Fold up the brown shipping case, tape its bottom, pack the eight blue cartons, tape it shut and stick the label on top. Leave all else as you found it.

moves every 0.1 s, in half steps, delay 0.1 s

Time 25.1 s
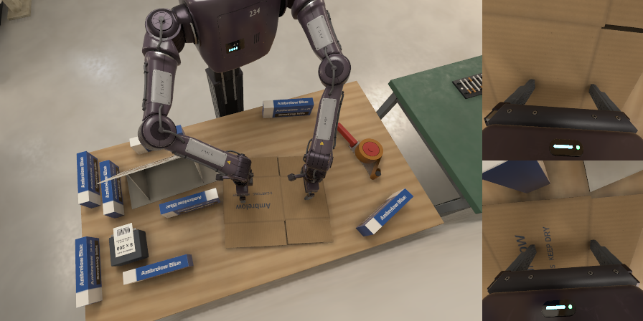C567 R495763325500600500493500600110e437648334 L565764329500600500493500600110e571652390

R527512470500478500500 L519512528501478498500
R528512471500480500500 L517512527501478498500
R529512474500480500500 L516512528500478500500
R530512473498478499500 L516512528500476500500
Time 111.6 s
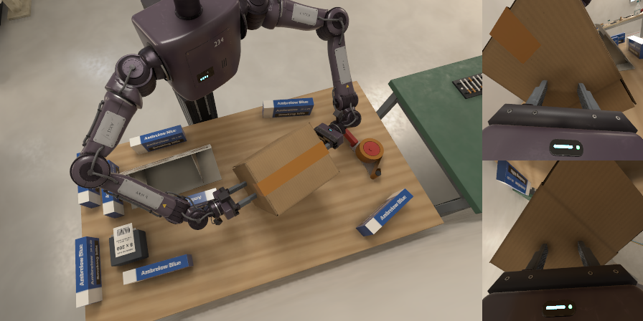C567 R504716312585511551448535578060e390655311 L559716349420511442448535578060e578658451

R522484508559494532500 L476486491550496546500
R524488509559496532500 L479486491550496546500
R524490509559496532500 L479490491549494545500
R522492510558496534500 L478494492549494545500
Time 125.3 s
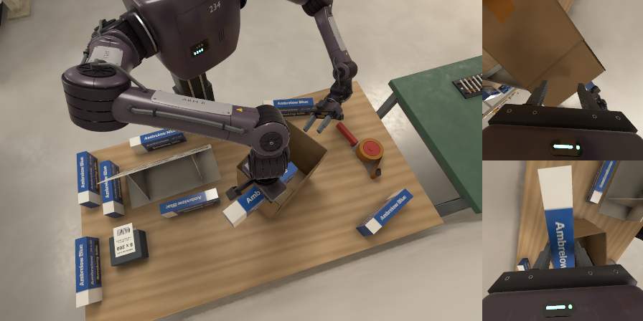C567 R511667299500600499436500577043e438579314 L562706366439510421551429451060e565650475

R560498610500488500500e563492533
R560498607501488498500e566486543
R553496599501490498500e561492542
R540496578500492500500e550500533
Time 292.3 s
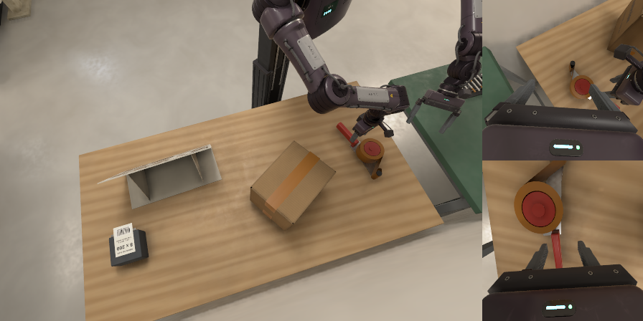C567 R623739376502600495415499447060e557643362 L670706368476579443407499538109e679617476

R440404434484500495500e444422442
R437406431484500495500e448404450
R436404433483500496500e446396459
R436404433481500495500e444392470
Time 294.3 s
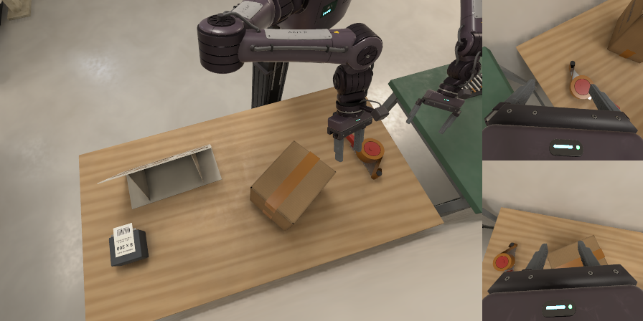C567 R572658319518582445414487451060e487589353 L670706368476579443407500538109e679617476

hold
R499498504
hold
hold
hold
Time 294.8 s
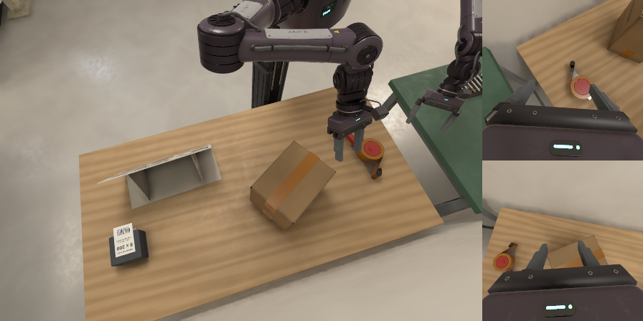C567 R572658320518582445414487451060e487589353 L670705368477579443407500538109e679617476

hold
B500498499
B499494497
B498487495
R494500501 B497480492
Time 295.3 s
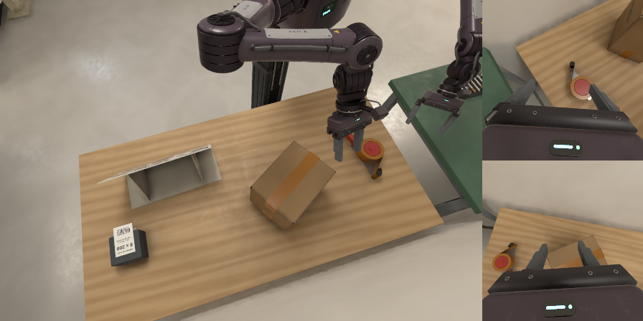C567 R571658319518582445413486452060e486589353 L669706367476579443408499538109e678617475

B497474489
B496468486
B495462483
B494457481
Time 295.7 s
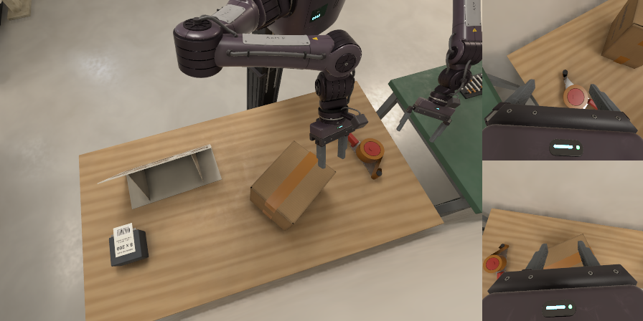C567 R556658313516582445412486455060e472589349 L656705357474579444409499541109e669617465

B493452480
B492448478
B492445477
B492442475
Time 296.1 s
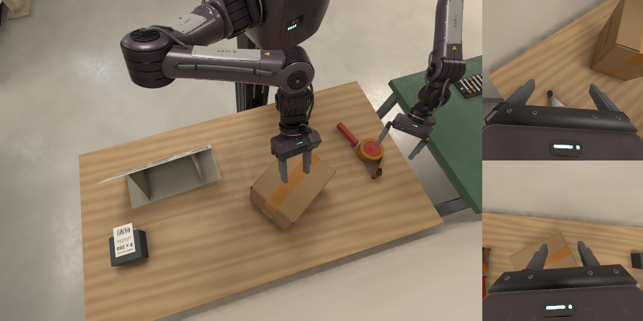C567 R529658302512582444409486460060e447589344 L631706341471579446412499547109e650617447

B491440474
B491439473
B491438474
B491438474
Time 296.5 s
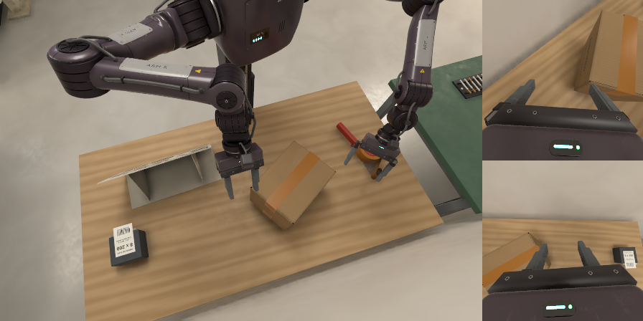C567 R492658291508582443406487467060e415589339 L597706321467579448416500554109e626617426

B491439474
B491440474
B491443475
B492446477
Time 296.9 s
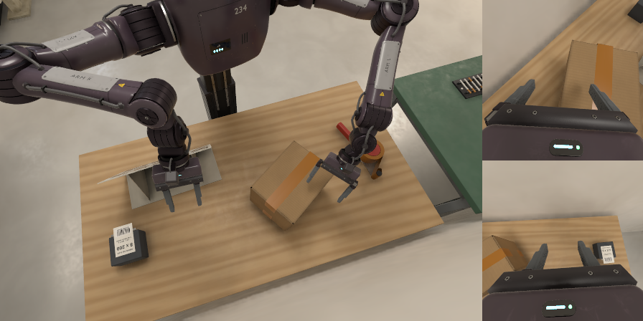C567 R455658283504582443404487475060e381589337 L561705304463579451420500560109e598617407

B493450479
B493454480
B494459482
B495464485
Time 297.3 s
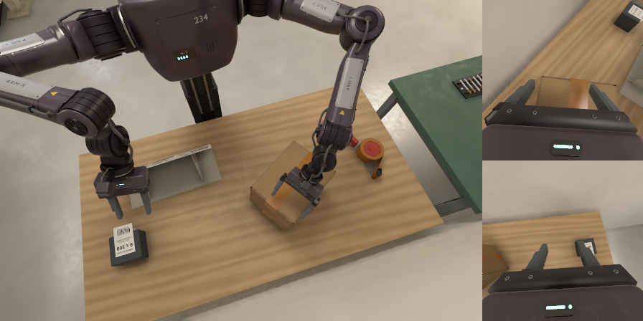C567 R422658278500582443403487482060e353589337 L530705293460579454424500565109e574617393

B496470487
B497476489
B498482493
B499489496
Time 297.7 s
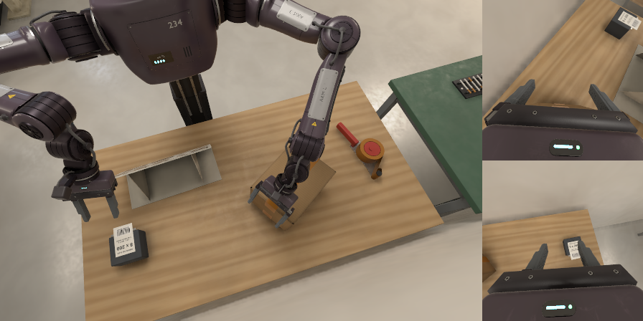C567 R403658277497582443402487486060e336589338 L511705287458579456427500569109e559617384

hold
hold
hold
hold
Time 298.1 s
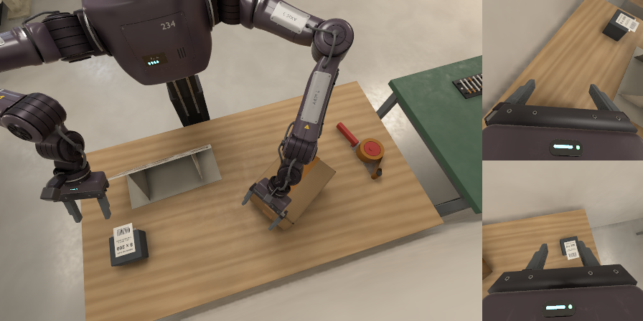C567 R399658277497582443402487486060e333589338 L508705285458579456428500569109e556617383

hold
hold
R481522492497504487464
R467546481494510475500
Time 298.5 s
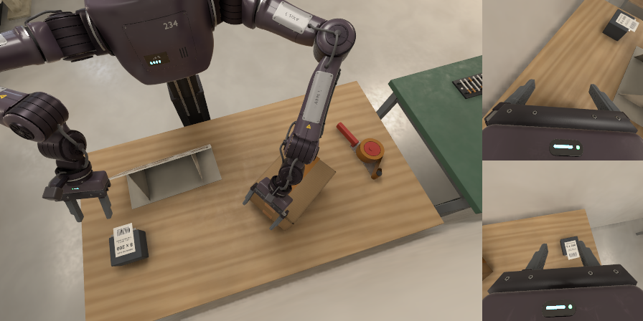C567 R400658277497582443402487486060e333589339 L508705286457579456428500569109e556617383

R454568471493514464500
R442582464491518454500
R435590460489520450500
R432590460487522449500
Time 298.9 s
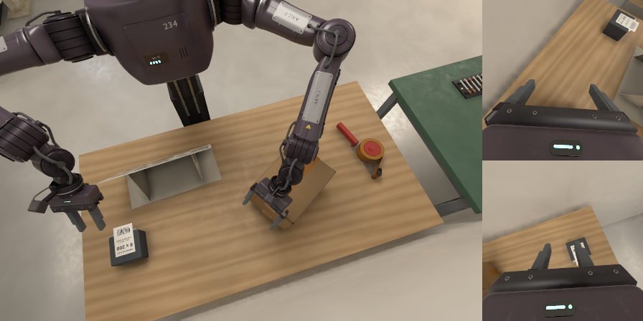C567 R391672270511578439401512497039e319606352 L508705286457579456428500569109e556617383

R432592466489522447500
R435596479490520446500e488512531
R444598499492518443500
R451600522494516441500 L503500503
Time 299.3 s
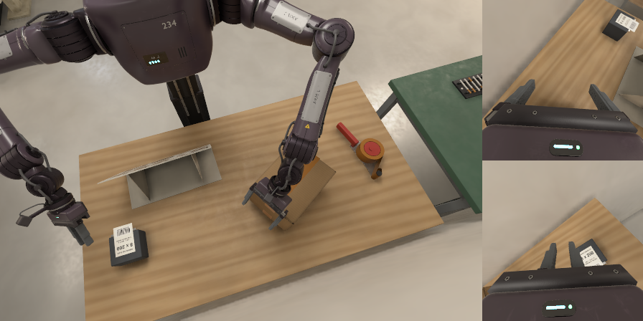C567 R376693262529566430414549511024e313616366 L508705286458579456428500569109e556617383

R464596545496514441500e516508454
R473590563501510444500e529522436
R482582570502506450500e539538423
R489574571501506454500e547564425
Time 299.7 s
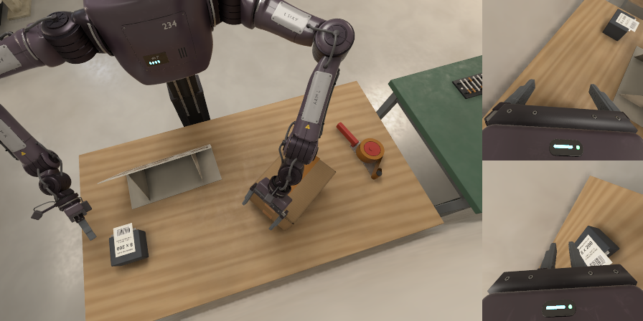C567 R367715270546548425444581518024e316617359 L508706286458579456428500569109e556617383

R492568568502506456500
R493564563501504457500
R491562562501504460500
R493552553502504466500
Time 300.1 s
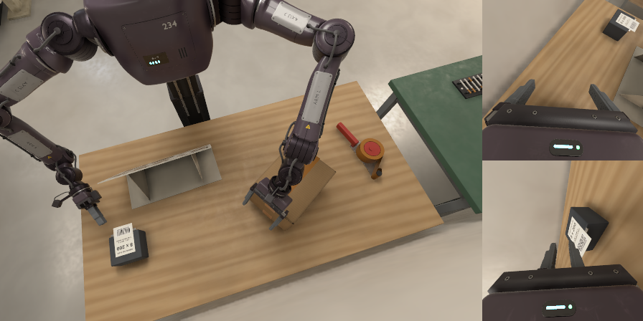C567 R364731284557533424474594521024e326635347 L508705285458579456428500569109e556617383

R495538542501504473500
R498518524e514546527
R500504510
hold
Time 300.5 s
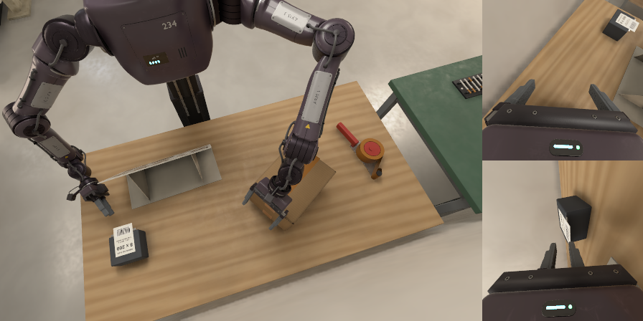C567 R363739293561522424494597523024e333653352 L508705286458579456428500569109e556617383

R500500500500500500500
hold
hold
hold
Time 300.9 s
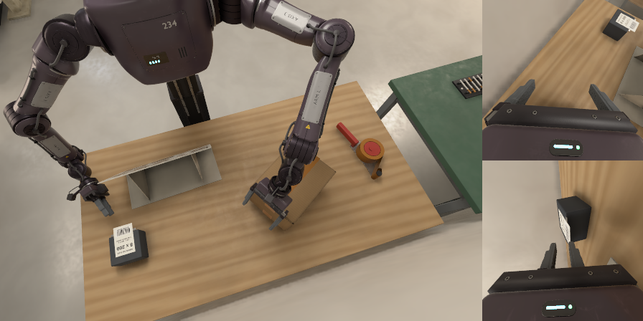C567 R362740293560522423494597523024e333653353 L508706285457579456428500569109e556617383

hold
R503498503
R504498501
hold
hold
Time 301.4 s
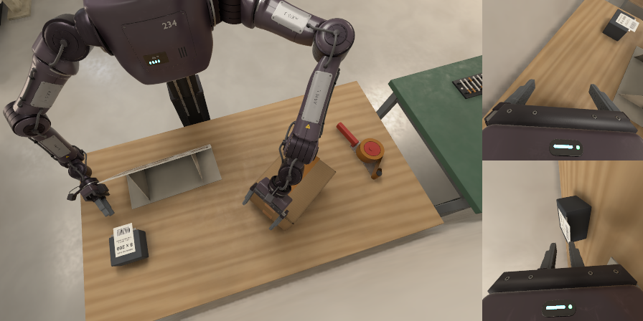C567 R363740293560522423494597523024e333653353 L508705286458579456428500569109e556617383

hold
R512512489491498498500
R526528474485498496500e548580536
R527530476485498496500e558586549
R513518484491500498500
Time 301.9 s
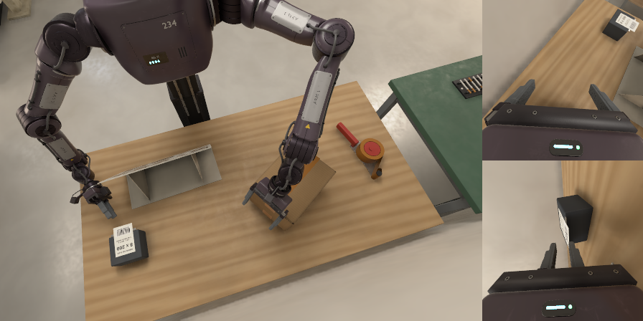C567 R366743290562517423495598518024e338661356 L508705286458579456428500569109e556617383

R513508487494500498500
R515506484496500499500
R513510487497502500500
R510512488496502502500
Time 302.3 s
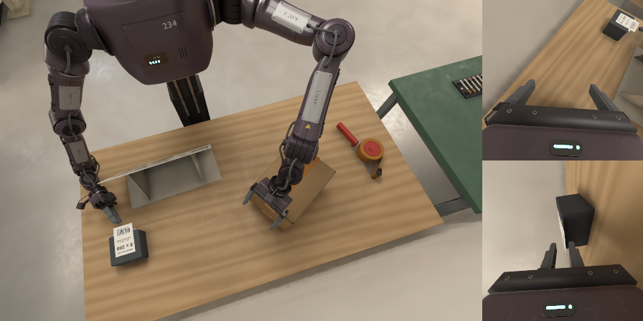C567 R369746286563512423497599512024e349673363 L508705286458579456428500569109e556617383

R513510487e524516512
R520502475498500499500e517502504
R527498470e517500495
R520500478e508502491
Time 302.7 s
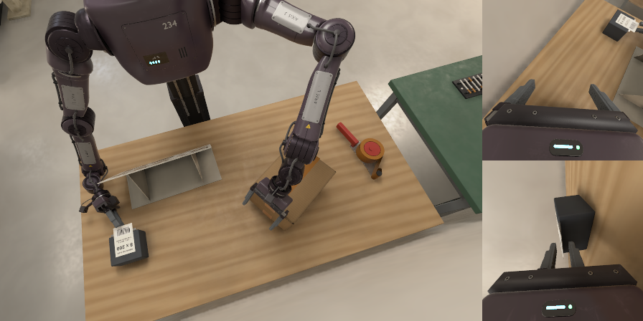C567 R371748282562511422496599511024e354677365 L508705285457579456428500569109e556616383

Re502500494
hold
R500496503498500499476
R500496503
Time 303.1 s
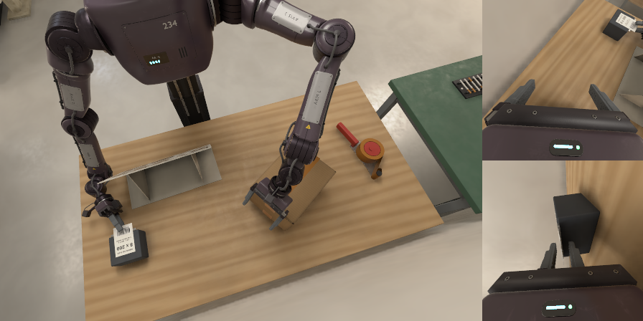C567 R374748279562510422497599511024e355677364 L508706286457579456428500569109e556617383

hold
hold
hold
hold
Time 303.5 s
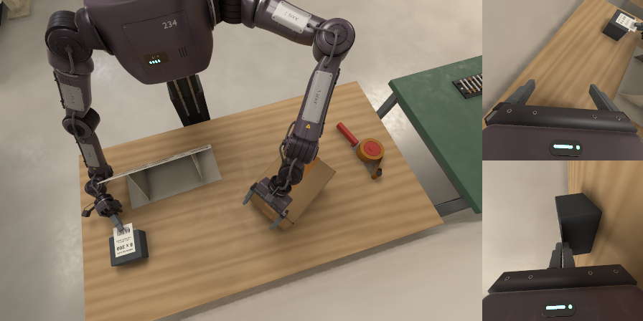C567 R374747279562508422497600509001e356677364 L508705286457579456428500569109e556617383

hold
hold
hold
hold
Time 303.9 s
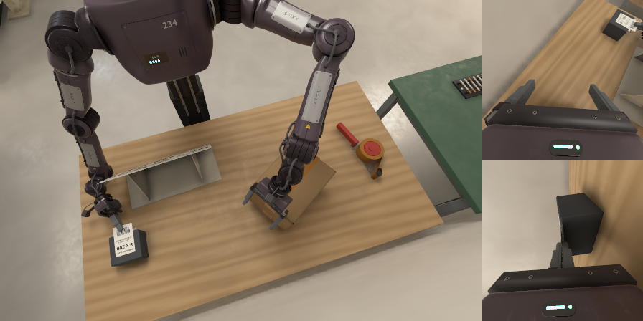C567 R374747279562508422498600508000e356677364 L508705286457579456428500569109e556617383

R498502512e474488497
R496496520e448474497
R494480533e422452491
R488462537e411430490
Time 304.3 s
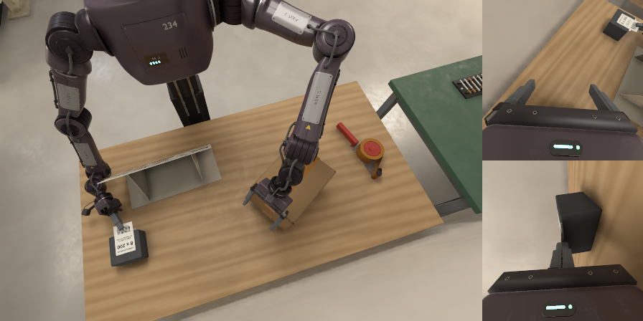C567 R374747281562509422497600510000e351675364 L508706285457579456428499569109e556617383

R489448540502498501500e413426494
R501442537500490500500e429428499
R533440526499468502500
R564440516500444503500
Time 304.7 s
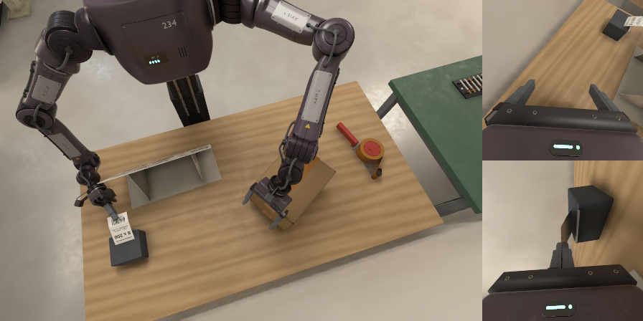C567 R373736289566510426496599510000e332659363 L508705286458579456428500569109e556617383

R585434512502424504500
R594430517503410503500
R592428520503406503500
R588426522502408504500
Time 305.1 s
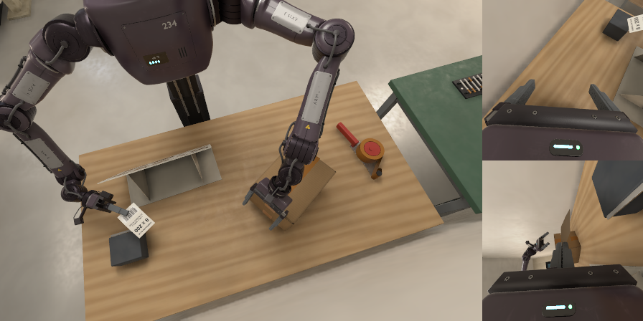C567 R391722292596513475489599507000e327646353 L508706285457579456428500569109e556617383

R585424522502406504500
R582422520502404504500e582478404
R573428515501412506500e596490410
R562438512501424506500e595496430
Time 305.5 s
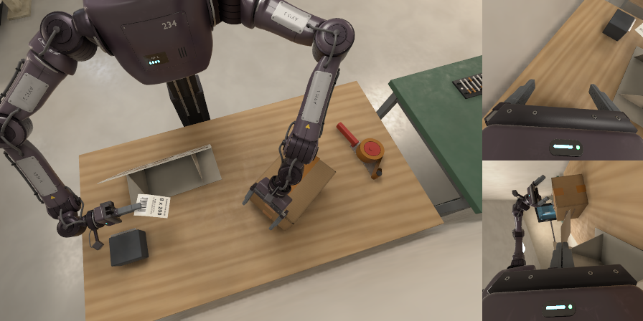C567 R408706296590515541485599499000e337638335 L508705286458579456428500569109e556617383

R547450509500440503500e581500450
R532464508499460502500
R515480507499480502500
R503492505500492500500
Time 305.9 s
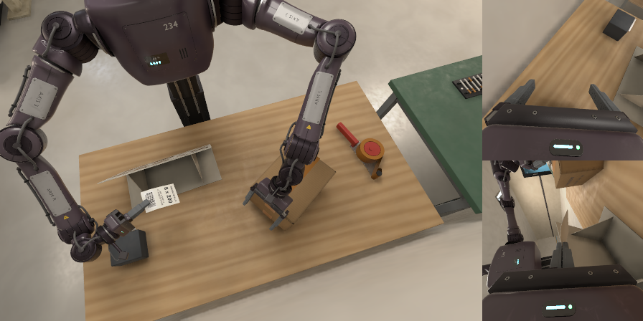C567 R418697297568516572484598493000e353636324 L508706286457579456428499569109e556617383

hold
hold
R502498501
B501506506
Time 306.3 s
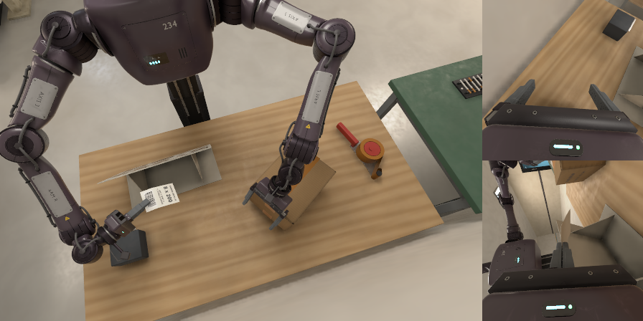C567 R417697297566516573484598493000e354636323 L508705286458579456428500569109e556617383

B504517516
B507529528
B508540539
B509549548
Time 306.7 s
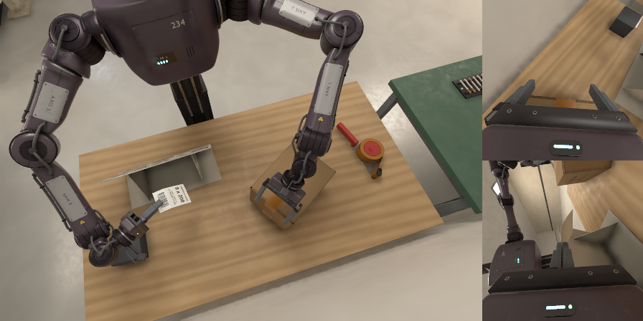C567 R433697297562516577485599492000e366636320 L524705291461579454424500565109e565617389

B510555554
B511557556
B511557556
B510553552
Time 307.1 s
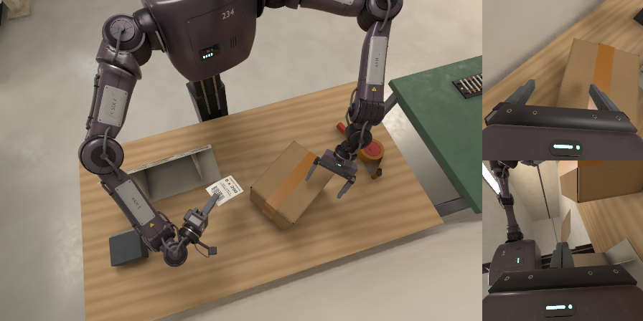C567 R480697303548516586486598489000e406636314 L571706312468579447414499551109e592617415

B509546546
B507538538
B505528528
B503515515
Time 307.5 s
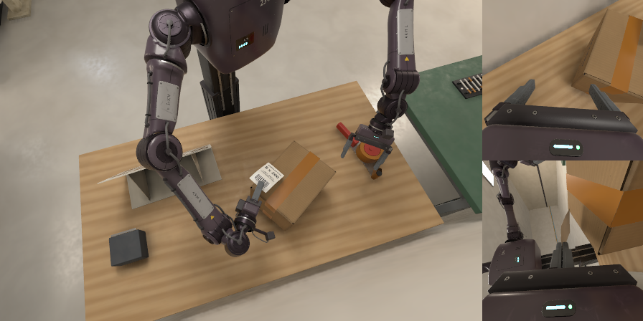C567 R515697313536516592488598487000e442636315 L604706334475579444408499539109e612617440

hold
hold
hold
hold
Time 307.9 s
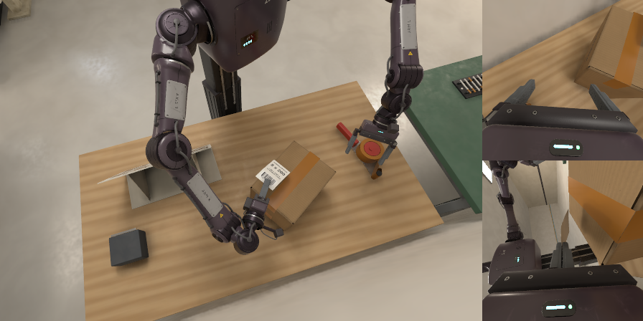C567 R517697314535516592488599487000e449637316 L605705336477579443407500538109e615617445

hold
hold
hold
hold
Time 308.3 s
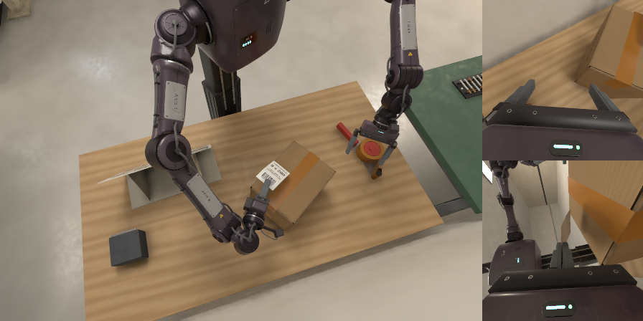C567 R518697314535516592488598487000e449637315 L607706337477579443407500538109e615617445

hold
hold
R503496505 L476496501496514492460
R509494508500498500500 L453492501494530482460
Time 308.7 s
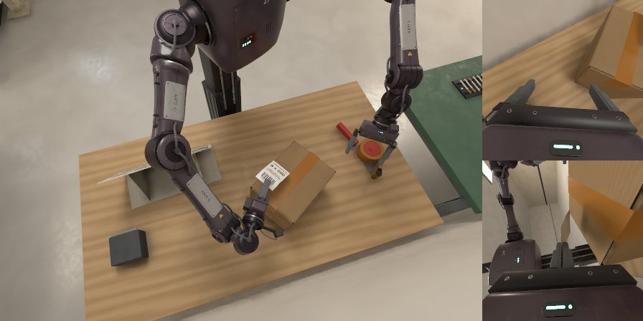C567 R517697314535516592488598487000e449637315 L606705336477579443408500539109e615617445

L429486499491548472460
L409484498489562466500
L390482499486570460460e487468456
L382480497485576457460
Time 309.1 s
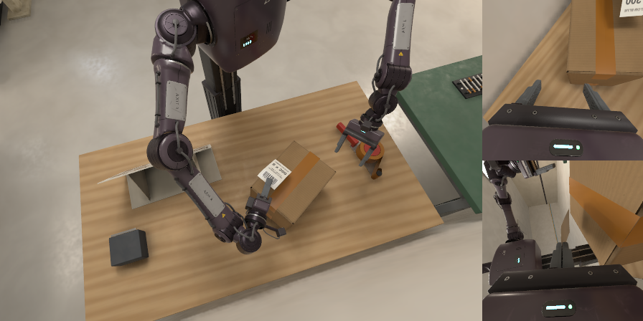C567 R519697315534516593488598487000e450637315 L588703336472581448433523571077e615613441

R497498503 L380480496483580458460
L382480497483580461460
L380480499482580462460e465462426
L385480500480580464460e458458425
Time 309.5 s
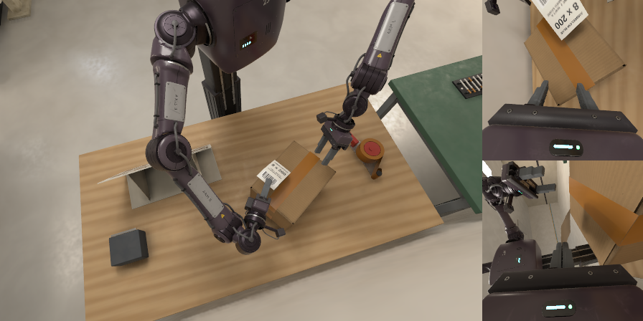C567 R519697314534516593488599487000e450637315 L562699335469584455495546589048e611605430

L395482500482574468460
L410486500486562473500
L433488500489546481500
L456492503493532487500
